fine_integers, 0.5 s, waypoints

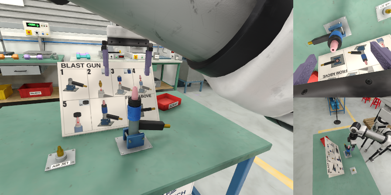R 625 73 280, 0 -1 -100, 24 97 -1, 110. Base. Camera 218 242 373, 80 -47 -37, -49 -87 6
62485,7347,27971,3760,31183,-118,11000,0,0,0

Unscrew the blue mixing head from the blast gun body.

62890,5910,27268,4331,31022,-90,11000,2,-4,0
